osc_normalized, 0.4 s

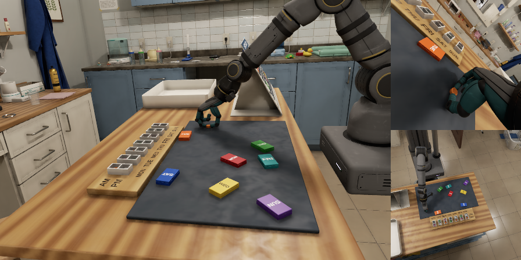R 541 -80 6, 0 0 -100, 98 -19 0, 6, tips 15 25 90, 15 50 92, 6 37 58. Base. Camera 418 822 332, 17 -92 -34, -99 -16 -6

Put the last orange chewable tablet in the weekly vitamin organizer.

[0.135, 0.035, 0.210, 0.001, 0.000, 0.028, 0.94, 0.000, 0.000, 0.000, 0.000, 0.000, 0.000, 0.000, 0.000, 0.000, 0.000, 0.000, 0.000]
